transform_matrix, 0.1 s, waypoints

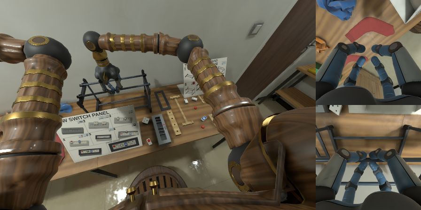R 661 141 1058, 0 0 -100, 68 73 0, 17, tips 0 -19 177, 18 -2 178, -2 17 178, -18 1 177. L 512 662 1148, 0 0 -100, 0 -100 0, 30, tips 0 25 179, 25 0 179, 0 -25 179, -25 0 179. Base. Head -13 51. Camera 112 -15 1531, 60 -14 -78, -23 -97 0
right matrix: -0.734 0.679 -0.002 0.661 0.679 0.734 -0.005 0.141 -0.002 -0.004 -1.000 1.058; gripper: 0.017; thumb: 0.000 -0.019 0.177; index: 0.018 -0.002 0.178; middle: -0.002 0.017 0.178; ring: -0.018 0.001 0.177
left matrix: 1.000 0.000 -0.002 0.512 0.000 -1.000 0.000 0.662 -0.002 0.000 -1.000 1.148; gripper: 0.030; thumb: 0.000 0.025 0.179; index: 0.025 0.000 0.179; middle: 0.000 -0.025 0.179; ring: -0.025 0.000 0.179
base: 0.000 0.000 0.000
head: -0.227 0.898

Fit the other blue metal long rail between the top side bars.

right matrix: -0.740 0.672 -0.001 0.661 0.672 0.740 -0.004 0.141 -0.002 -0.004 -1.000 1.057; gripper: 0.022; thumb: 0.000 -0.022 0.178; index: 0.021 -0.001 0.178; middle: -0.001 0.020 0.178; ring: -0.021 0.001 0.178
left matrix: 1.000 0.000 -0.001 0.512 0.000 -1.000 0.001 0.662 -0.001 -0.001 -1.000 1.148; thumb: 0.000 0.025 0.178
base: 0.000 0.001 0.000
head: -0.229 0.898
